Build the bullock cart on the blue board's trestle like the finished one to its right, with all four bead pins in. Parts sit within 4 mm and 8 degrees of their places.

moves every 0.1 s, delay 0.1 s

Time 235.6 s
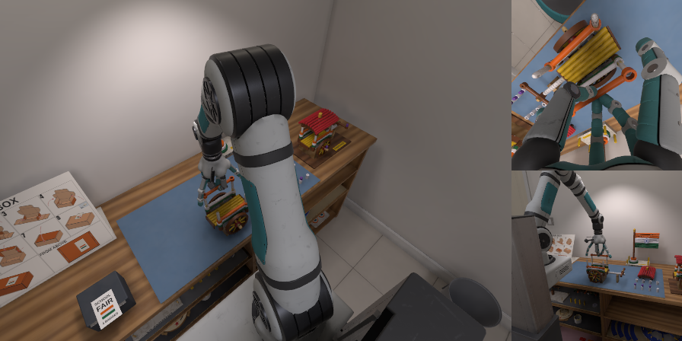C548 R466674388500600499436501577008t500487646i588472645m508509646r494509646l405469643e498542321

R500513499
R501517500
R501519500
R501518499
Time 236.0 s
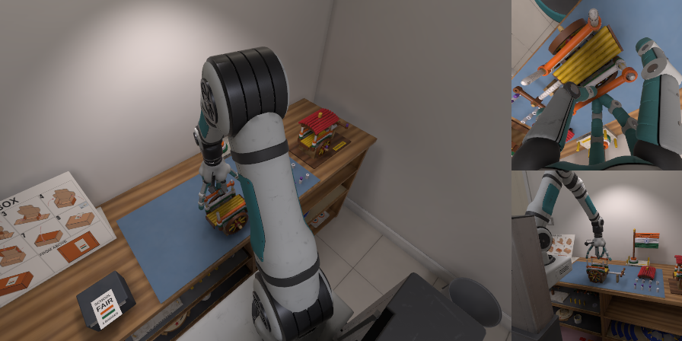C548 R466679388500600499436501577008t500487646i588472645m508509646r494509646l405469643e497544324

R501514499
R501510499t500506497m497495498r502495498l496499498
R501506500t500502499m499498499r501498499l499500499
Rt500499500m500500499r500501500l501500500
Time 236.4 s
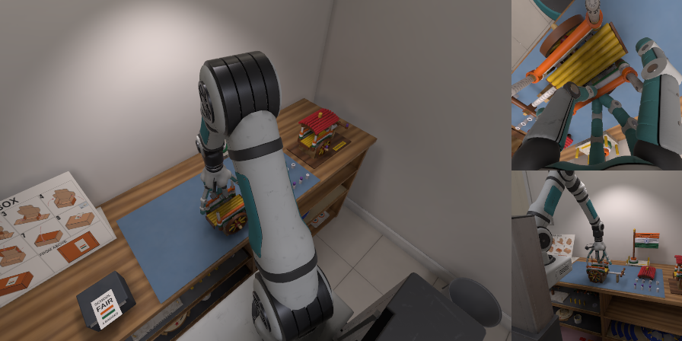C548 R466686388500600499436501577008t500487646i588472645m508509646r494509646l404469643e495547328

R501501499m501501500l502500501
Rm501501500r499501500l503501502
Rt500499500m501501500r499501500
Rt500498500i504499498m502502500r497503500l498500499
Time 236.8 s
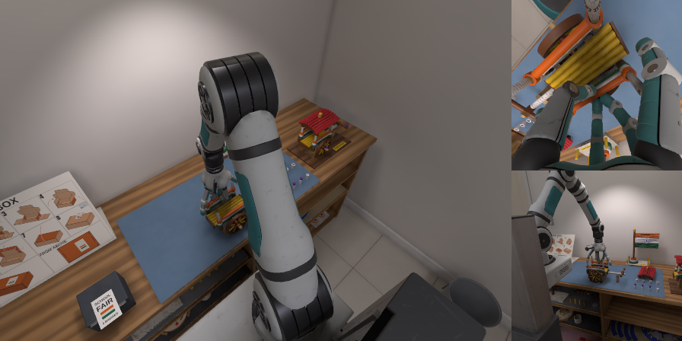C548 R466687388500600499436501577011t500486646i588472645m509510647r493511646l406469644e495547329

hold
Ri511496494m501502500l488496492
R501498500i516494490m500502500
R501492500
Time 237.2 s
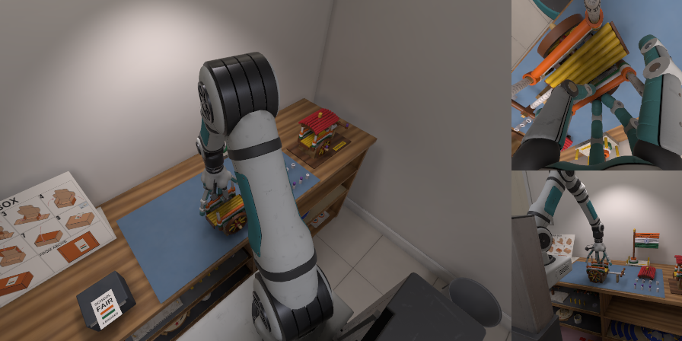C548 R466687388500600499436501577016t500484646i596469641m510512646r491513646l399468639e495547329

R501483500i509497494l496498496
R501473499i506498496r499500500l496498497
R501466499i505498496l496499496
R500465499t500499500i504499497l495499496
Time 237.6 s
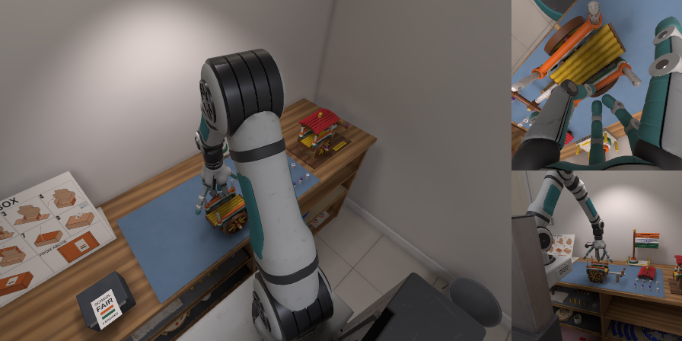C548 R466678388500600500436501577017t500484646i610464632m510513646r490513646l396466637e498542322

R500468500
R501475500
R501483500i501500499l496498497
R501491500l496498497
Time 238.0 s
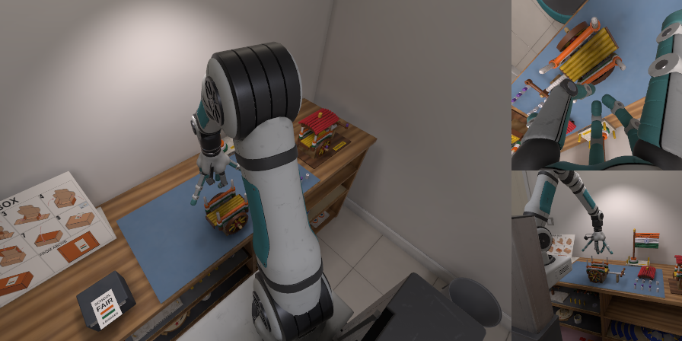C548 R466667388500600500436500577018t500483646i612463630m510513646r490513646l393466634e500539317

Rl496498496
Rl496499497
hold
hold
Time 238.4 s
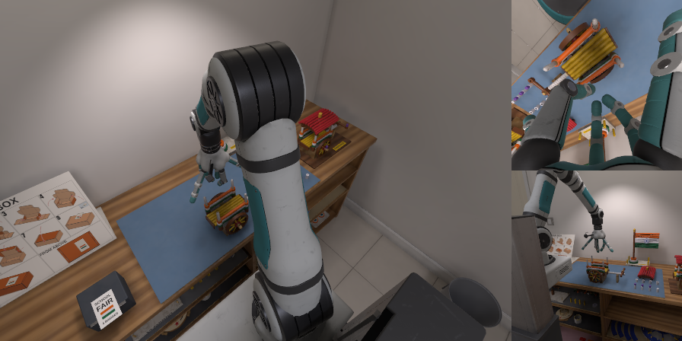C548 R466665388500600499436501577018t500483646i613463629m510513646r490513646l389464631e501539316

B499495500
B498486500
B496475500
B494465500
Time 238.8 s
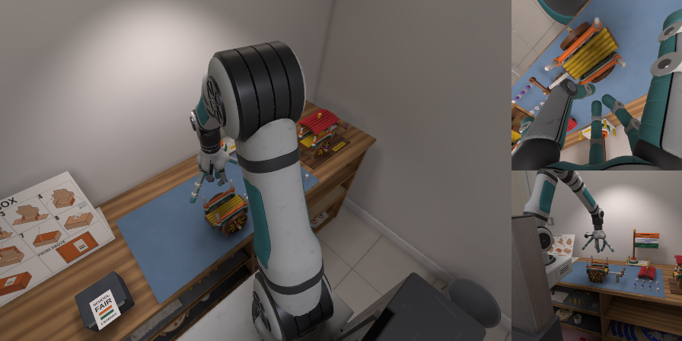C548 R466665388501600500436501577018t500483646i613463629m510513646r490513646l387463629e502539317

B493457500
B492451500
B491446500
B490442500
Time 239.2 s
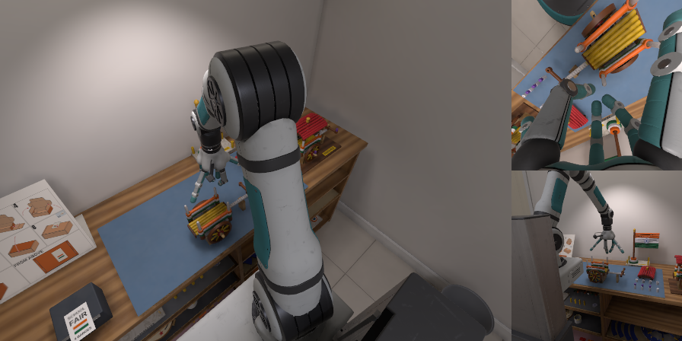C548 R466665388500600499436501577018t500483646i613463629m510513646r490513646l387463629e501539317

B490439500
B490439500
B490440500
B490443499
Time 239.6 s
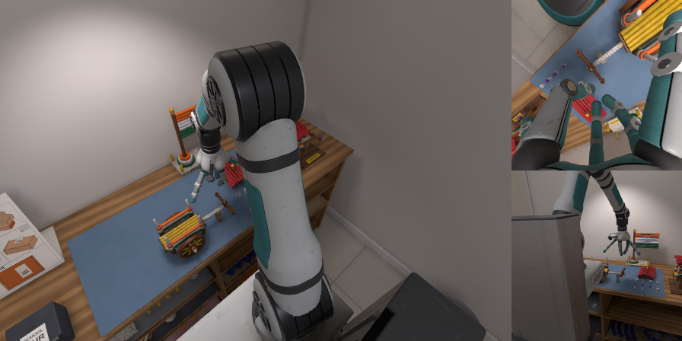C548 R466665388500600499436501577018t500483646i613463629m510513646r490513646l387463629e503539318

B491448499
B492454500
B494461500
B495470500
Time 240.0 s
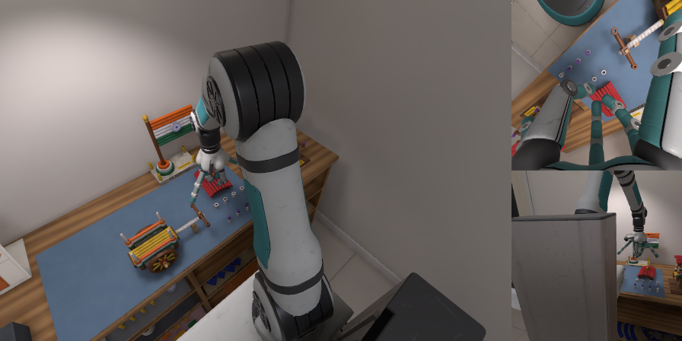C548 R465665388500600499436501577018t500483646i613463629m510513646r490513646l387463629e500539316

B497479500
B498489500
hold
hold
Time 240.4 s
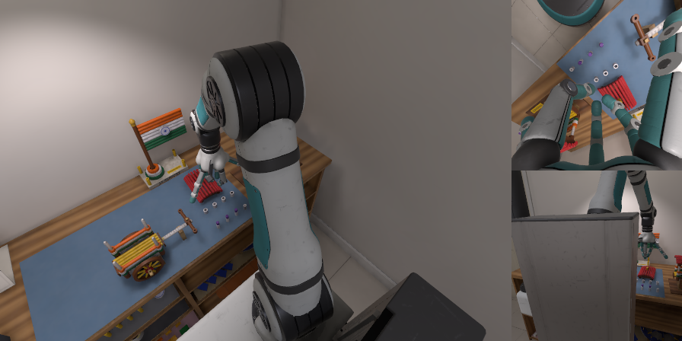C548 R465665387500600499436501577018t500483646i613463629m510513646r490513646l387463629e500539316

hold
hold
hold
hold
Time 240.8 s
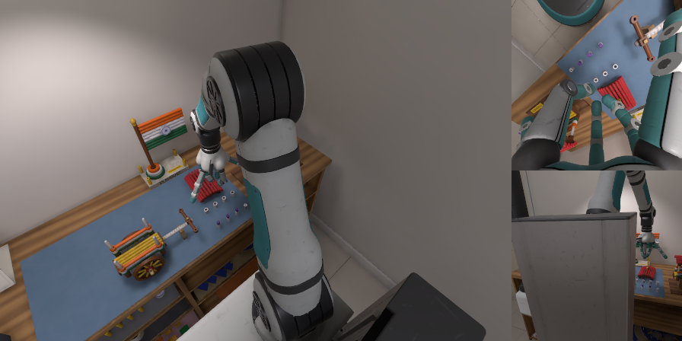C548 R466665388500600499436501577018t500483646i613463629m510513646r490513646l387463629e501539317

hold
hold
R501491499
R501483499501499501500
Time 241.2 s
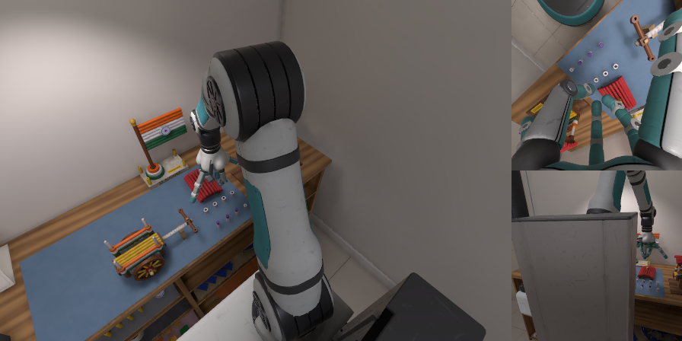C548 R466664388500600499436501577018t500483646i613463629m510513646r490513646l387463629e501539316

R501480498502497503500
R501482496503495505500
R502492493505491509500
R501503491507488512500m500501500r500501500
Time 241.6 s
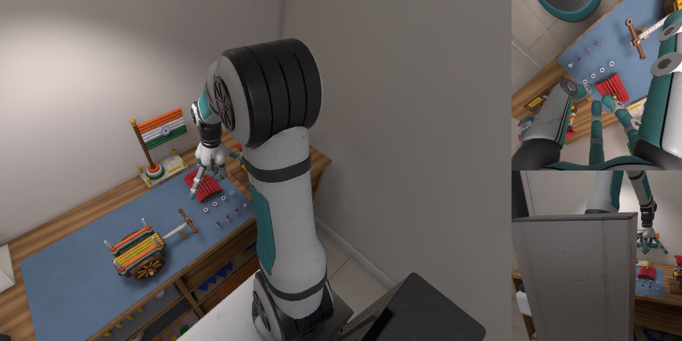C548 R466657386492600504430491571018t500483646i613463629m510513646r490513646l387463629e505535309

R501512490508487513500
R501518490509486513500
R501521490510486510500
R501522490512487505500
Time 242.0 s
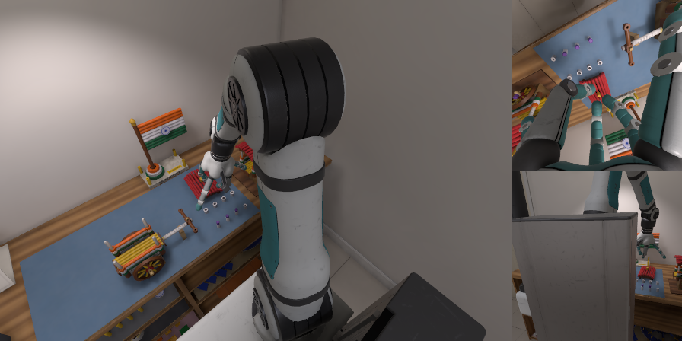C548 R465663383474596512422472556019t500483646i613463629m510514646r490514646l387463629e508534306

R500522490513487502500t500499500m501501500r499501500
R500520490512488499500
R500517492511490496500
R499514493509491495500
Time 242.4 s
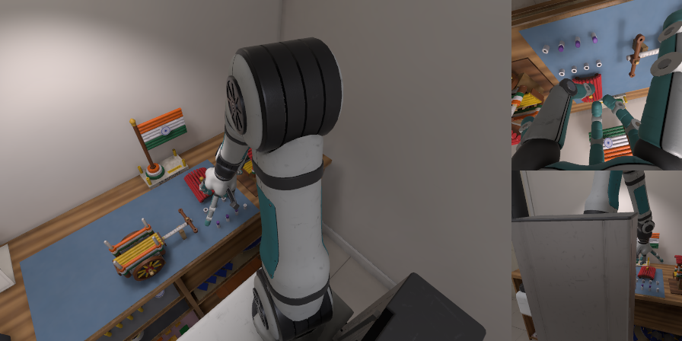C548 R465673379469592524414462534021t500482646i613463629m511515646r489515646l387463629e508534307

R499514493508490495500
R500517493509488491500
R500521491510485485500t500499500
R498525489511481481500
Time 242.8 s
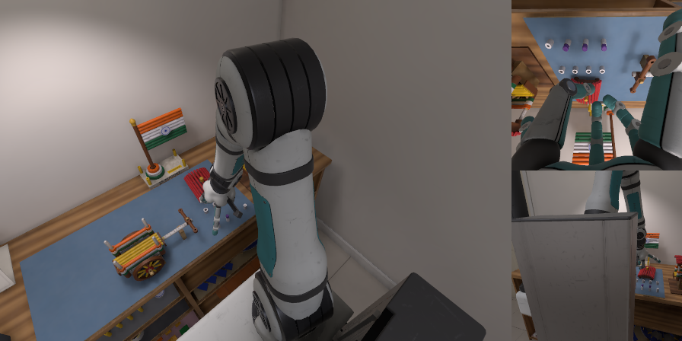C548 R464680377476592532406470514021t500482646i613463629m511515646r489515647l387463629e504535309

R497528488511478478500
R498531490509480478500
R499533492506484479500
R500530494503489484500
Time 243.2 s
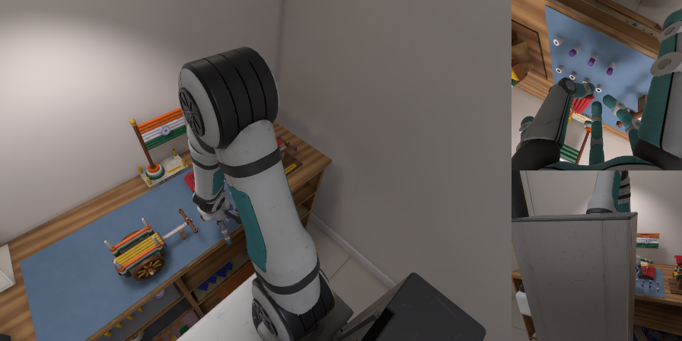C548 R464695372497591542402506479022t500481646i613463629m511515646r489515647l387463629e488543318

R500524497500495491500
R501514499
R501505499
R501500500500500500500
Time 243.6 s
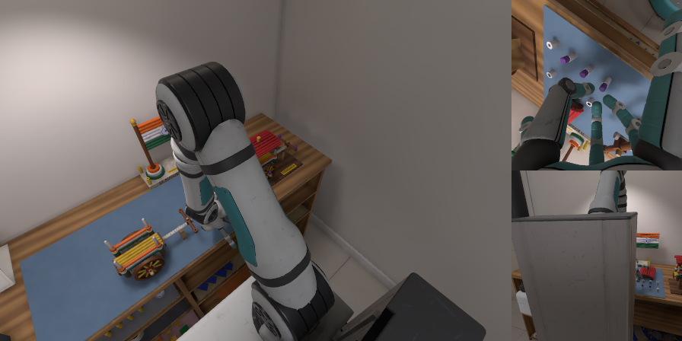C548 R464703371502591542404514475022t500481646i613463629m511515646r489515647l387463629e482548322

R501499500
hold
hold
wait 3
R500506499
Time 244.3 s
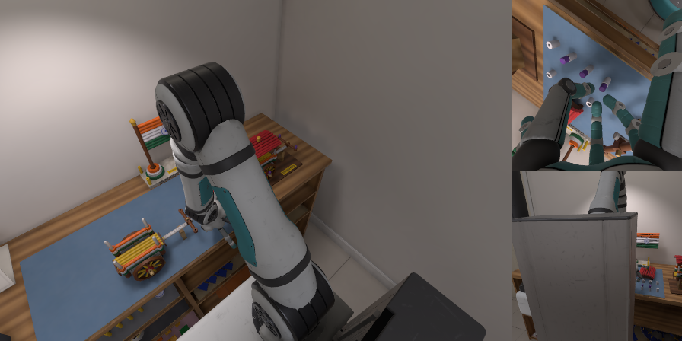C548 R464702371503591542404515475022t500481646i613463629m511515646r489515647l387463629e482548322

R500512498
R500514498
R500512499t500501500m499499500r501499500
R501507499t500504500m497496500r503496500
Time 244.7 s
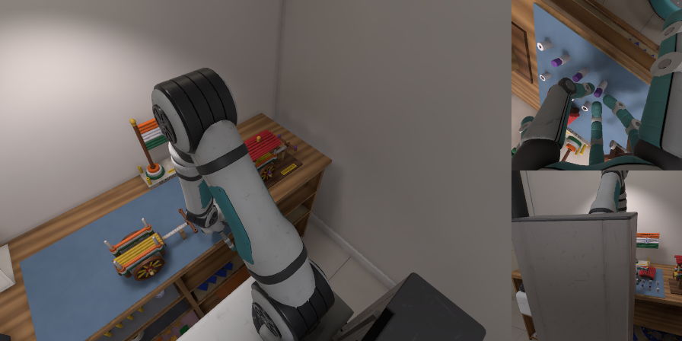C548 R463708371503591542404515475022t500481646i613463629m511515646r489515647l387463629e479552325

R502503499
Rt500504500m497496500r503496500
R501500500t500504500m497496500r503496500
Rt500504500m497496500r503496500
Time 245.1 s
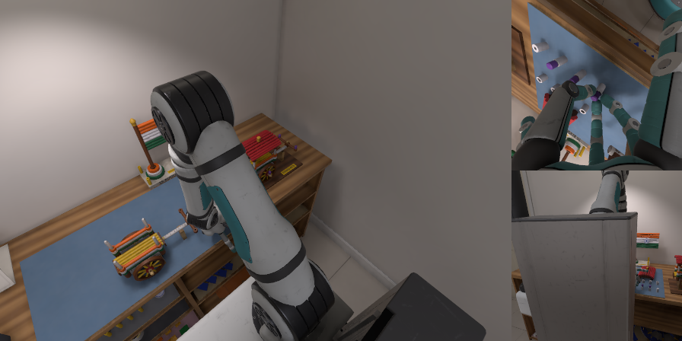C548 R464709370503591542404515475012t500485646i613463629m508511647r492511647l387463629e478553327

Rt500499500m497495499r500499499
Rm496495500
Rm496495502
Rt500505498i499500501m498498497r504496498l501500501
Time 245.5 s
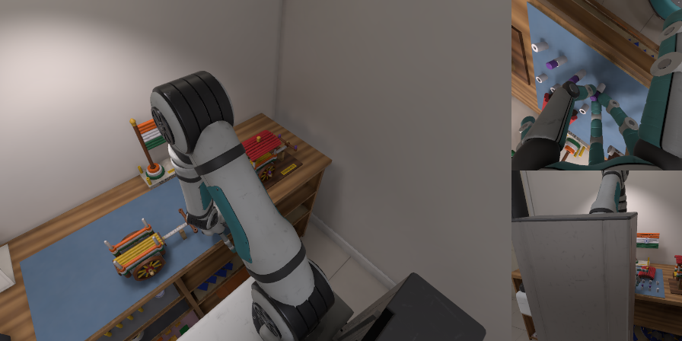C548 R463709370503591542404514475009t500485647i613463629m505507649r491510647l387463629e478553327

R501500501501501500500t500509497i494502505m497496495r506493497l506502505
Rm497496494
Rt500506497i494502505m496497496l506502505
Ri494502505r505493496l506502505
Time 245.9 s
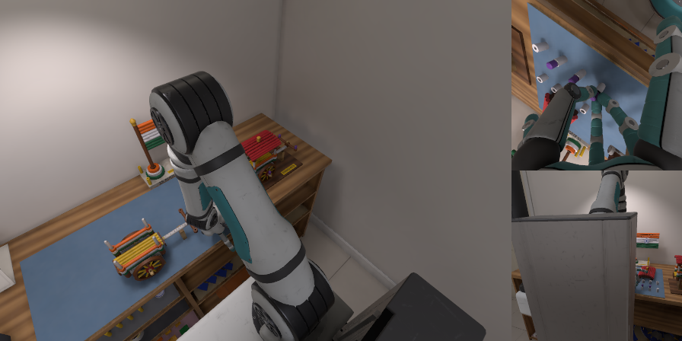C548 R463709370503590542404515476006t500487647i608465633m506506647r493510647l392465633e477554327

Ri494502505l506502505
Rt500506497i494502504m496498498l506502504
R502499501i494502504r505493495l506502504
R502491501i493502504m496499498l507502504
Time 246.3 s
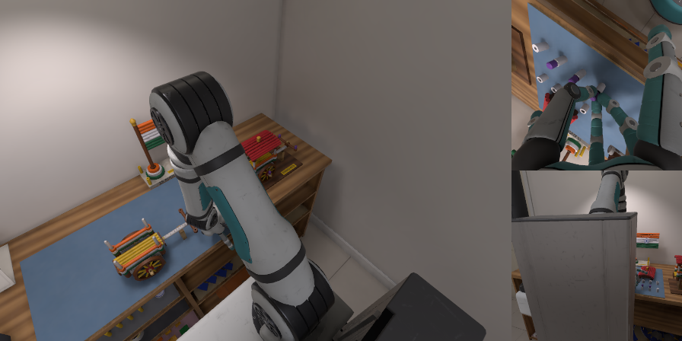C548 R463709371503590543404515476006t500487646i600468639m506506646r493510647l400468639e477553327

R501481500i493502504l507502504
R501474499i493502504l507502504
R501471498500499500500i494502503m496497497l506502503
R497467494500497500500
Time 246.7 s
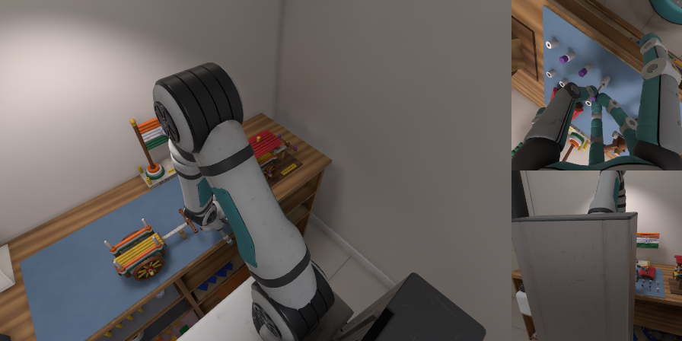C548 R463701370503590543404515476006t500487646i593470644m506506646r493510647l407470644e482548322

R492465488499495500500
R486470480499492500500
R480477473499489500500
R475486466499486500500
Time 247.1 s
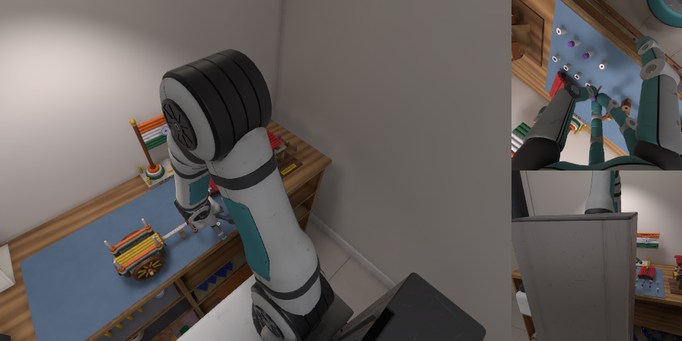C548 R458687364499591542407514466006t500487647i590471645m505505645r493510647l410471645e490539309

R472494461499484500500
R470498459499483500500
R469499459499483500500
R469499459499483501500
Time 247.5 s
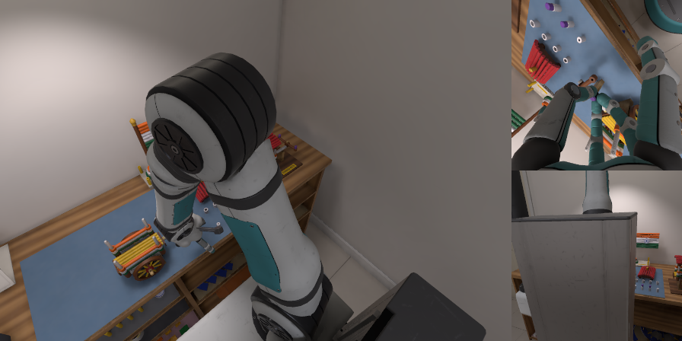C548 R445684346489591540418515444006t500487647i590471645m505505645r493510647l410471645e491536299

R469499459499482501500
R470498459499482501500
R470498460500484502500
R473499465500486502500
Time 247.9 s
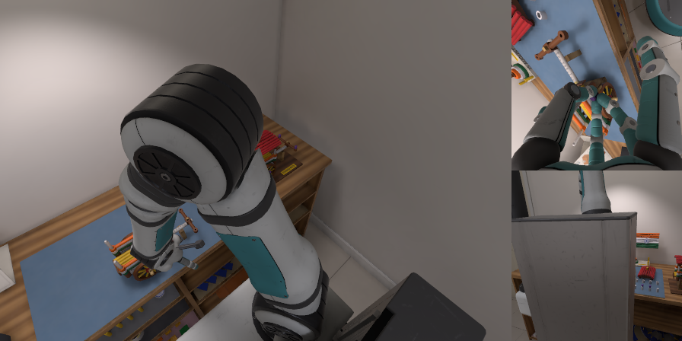C548 R431684328479591535435514425006t500487647i590471645m505505645r493510647l410471645e488536293

R478502471499488501500
R485509480499492501500
R491516488499495501500
R496518495
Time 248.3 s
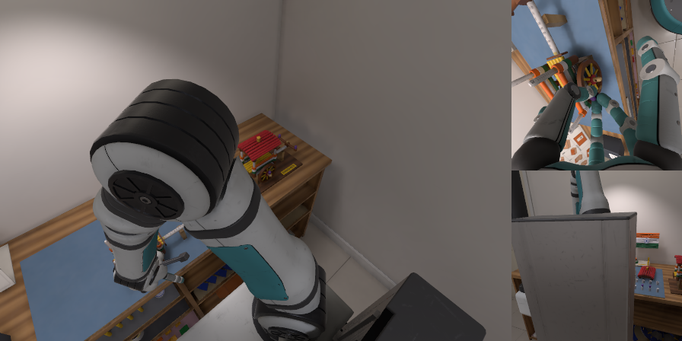C548 R421688316472591531448513416006t500487647i590471645m505505645r493510647l410471645e481538289

R500515498
R501508500
R501502500
R501499500500500501500
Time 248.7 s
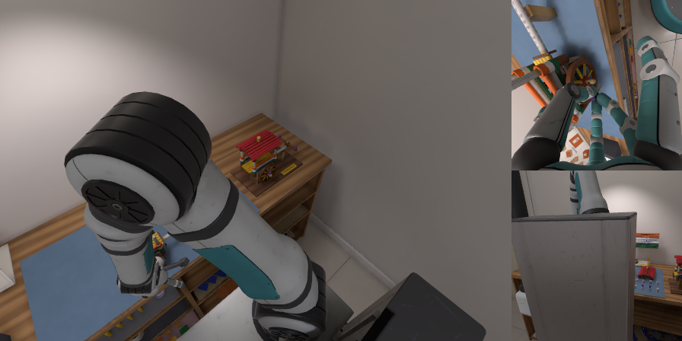C548 R421692315472591531448512415006t500487647i590471645m505505645r493510647l410471645e476541290

hold
hold
Rr506492495
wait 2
R502500501
hold
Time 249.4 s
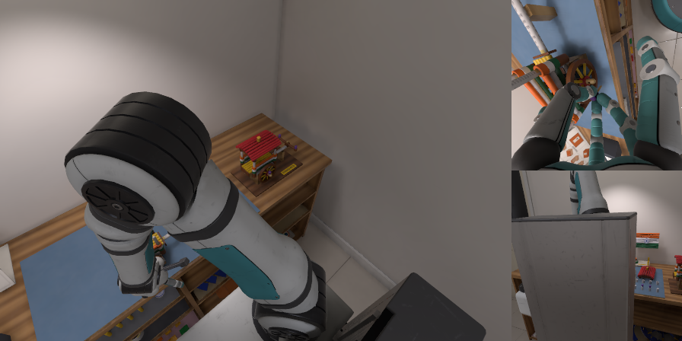C548 R421692315471591531448512415006t500487647i590471645m505505645r493510647l410471645e476541290

hold
hold
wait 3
R497500506502500502500
R492500512503500503500
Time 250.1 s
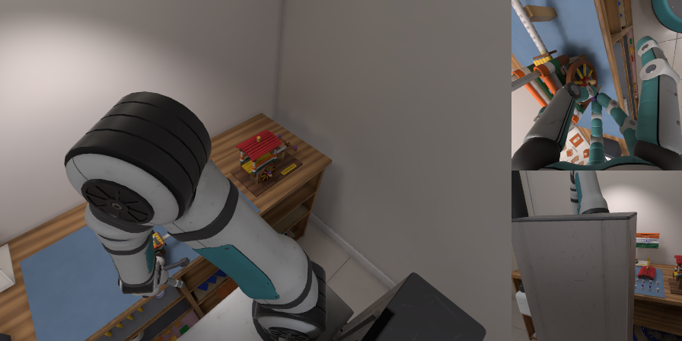C548 R420693316470590532448513415006t500487647i590471645m505505645r493510647l410471645e475541290

R491501513503500504500
R493501511503500504500
R497500506503500502500
R500500502
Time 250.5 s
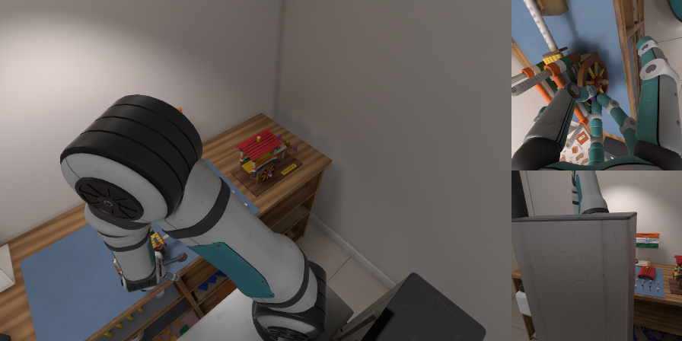C548 R417693321466587535448514416006t500487647i590471645m505505645r493510647l410471645e473543292

R501501500
R501501500
R501502500
R501504500
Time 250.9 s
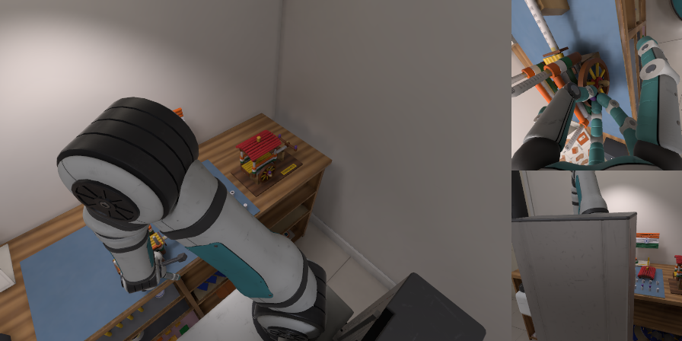C548 R417694321466587536448514416006t500487647i590471645m505505645r493510647l410471645e472543292

R501504500
R501503500t500505497r505491494
hold
hold
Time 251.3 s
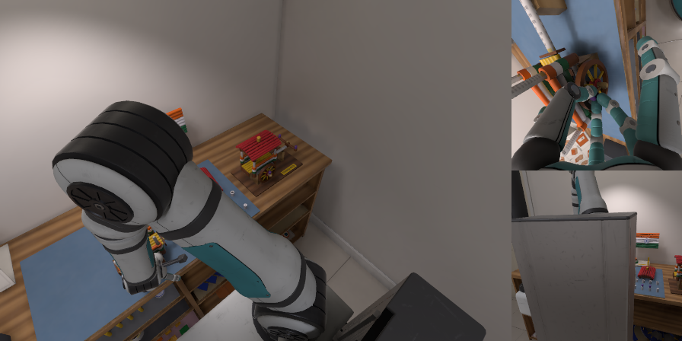C548 R417696321466587536448514416006t500487647i590471645m505505645r493509647l410471645e470545292

hold
hold
hold
R501502500
R501504500t500505498m497498499r504494496
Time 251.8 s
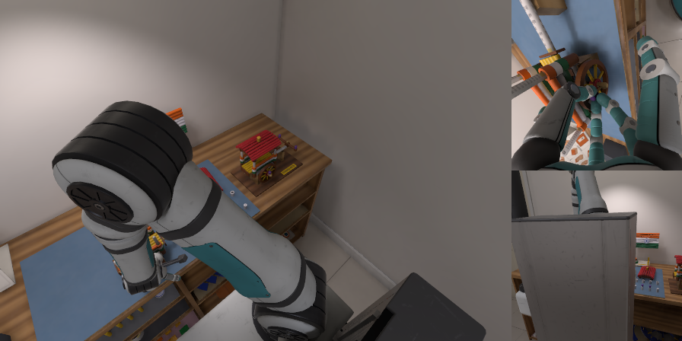C548 R416696321466587536448514416006t500487647i590471645m505505645r493509647l410471645e470545292

R501503500t500502500m499499500r501498499
Rt500499500m500501500r500501500
R502501501
Rt500499499m501501499r500500499
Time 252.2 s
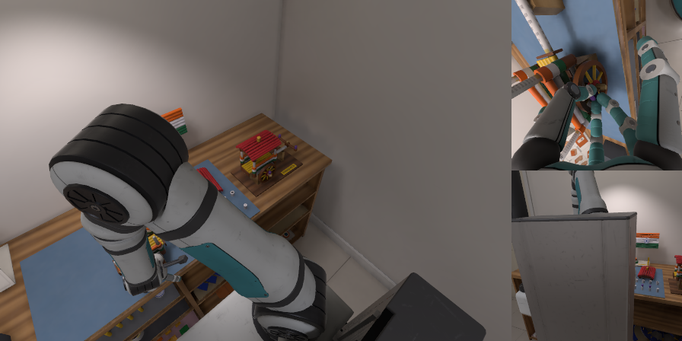C548 R416697321466587536448514416008t500485647i590471645m506505645r492510647l410471645e469546292

R501500500m501501500r499500500
Rt500497500m502502500r498502500
Rt500498500m501502500
Rt500499500i505498497m502504501l495498497
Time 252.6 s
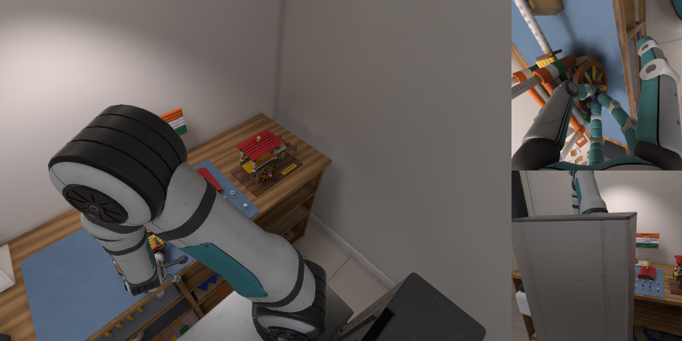C548 R417698321466587536448514416012t500483647i590471645m507507645r491512647l410471645e468546292

Rt500501500i513496493m502505501r500501500l487496493
Ri513496492l487496492
Ri513496491m501503501l487496491
Ri511496491l489496491
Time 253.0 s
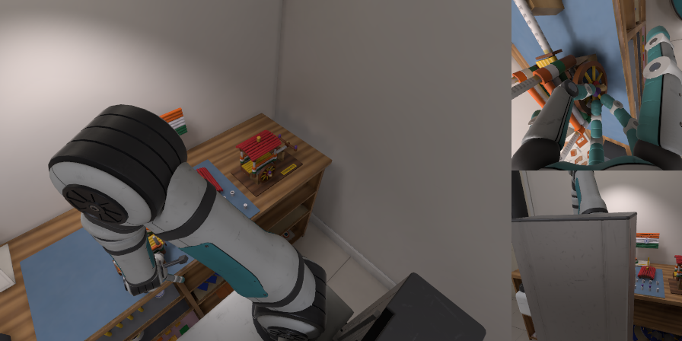C548 R417698321466587536448514416015t500484647i602467638m509511646r490512647l398467638e468546292

Ri509497493l491497493
hold
Rl498499498
hold
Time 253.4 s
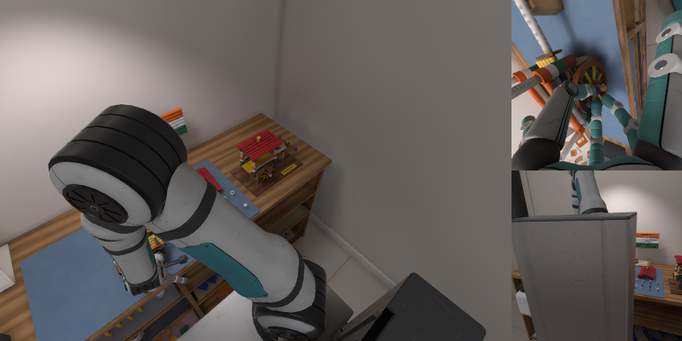C548 R417698321466587536448514416016t500484647i612463630m509512646r491512647l388463630e468546292

R502498499l499500499
R505494496l497499497
R508488493i500500499
R508481496499501501500
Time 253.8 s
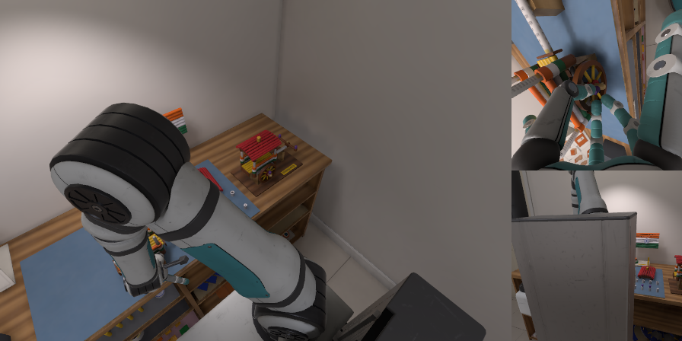C548 R418695319466587536448514416016t500484647i612463630m509512646r491512647l389464631e471544291

R508477503497502501500i501500499
R513480513495504501500
R519486520493508502500i502499498m501501500r500501500
R525493528490512502500i504499496
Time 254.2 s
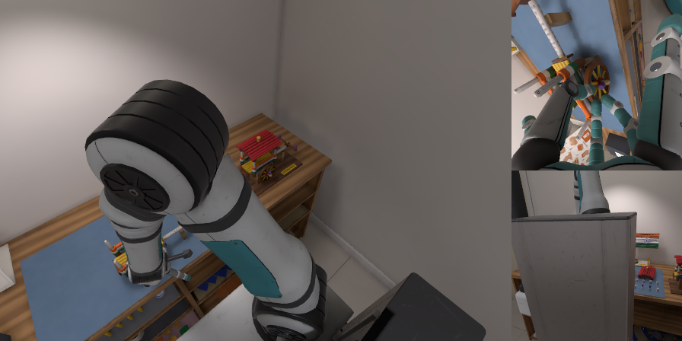C548 R422687323466588533443509418016t500484647i610464632m509512646r491512647l388463630e480539292

R530499535487514502500t500499500m501501500r499501500
R534503540486517501500
R536504541487518499500m500501500r499501500
R535505539489517499500m500501500
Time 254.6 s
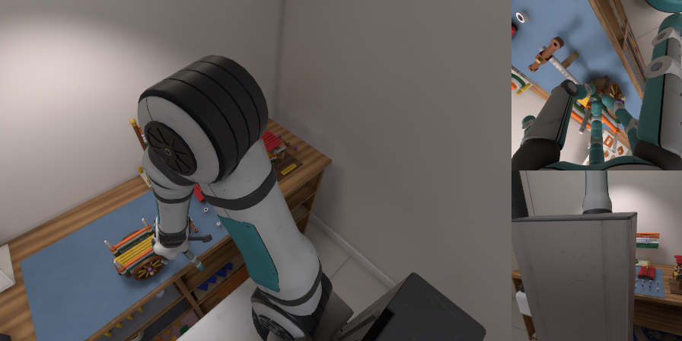C548 R437687340472594521424491436018t500483647i611464631m510513646r490514647l388463630e490537302

R533505535490515500500l498500498
R529504532491513499500
R527504529492512497500
R527504529493511496500t500499500m501501500r500501500
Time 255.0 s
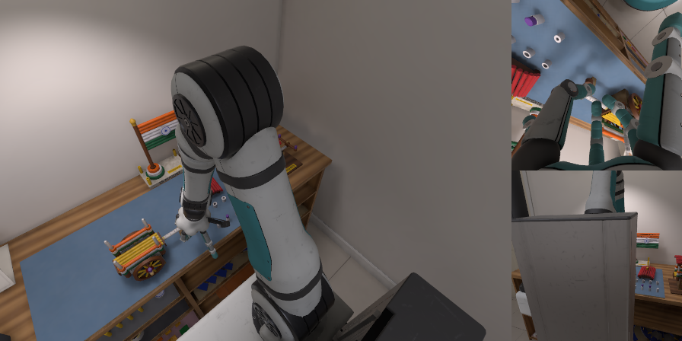C548 R448689353476596513413485453019t500483647i611464631m510514646r489514647l389464631e493538309

R529504532493511495500
R530503534493511493500t500499500l497499497
R530503534494510491500
R528504532495509491500
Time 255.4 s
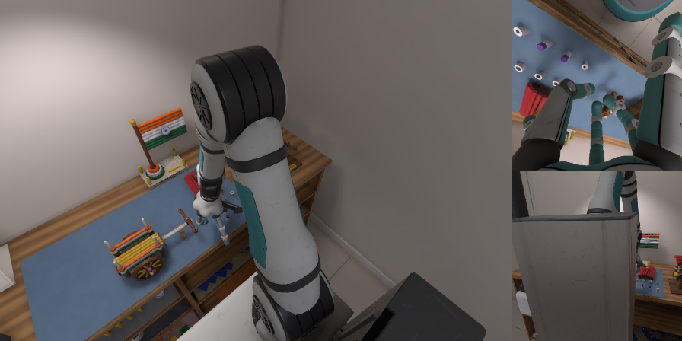C548 R460691368487599505405489470021t500482647i611464631m511515646r489515647l389464631e495541318

R524506528496507492500l498499498
R518511520498505493500
R512518512499503495500
R507520506
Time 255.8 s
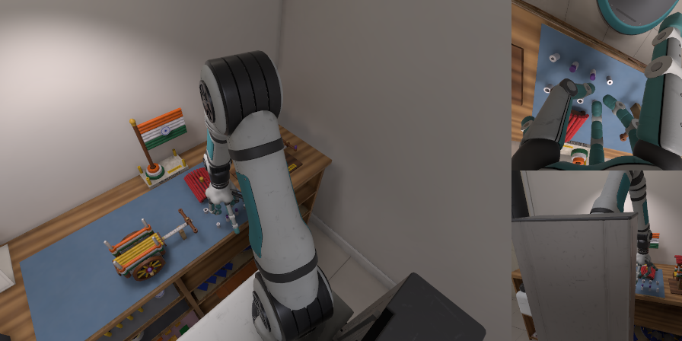C548 R471696379499600500402499480021t500482647i611464631m511515646r489515647l387463629e495548330

R503518503500500499500
R501512500
hold
R500500499
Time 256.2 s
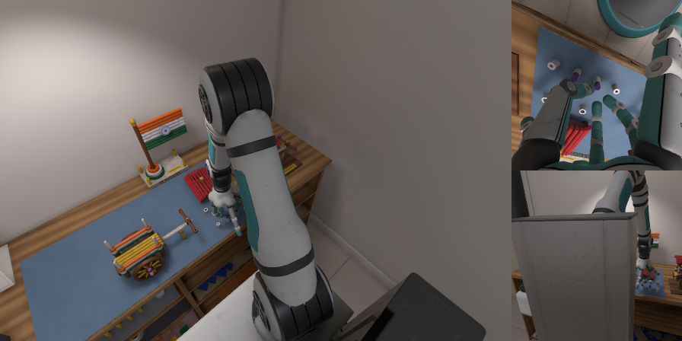C548 R471702380500600499402500480021t500482647i611464631m511515646r489515647l387463629e493551334

hold
hold
hold
hold
hold
R501499499
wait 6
R502506499
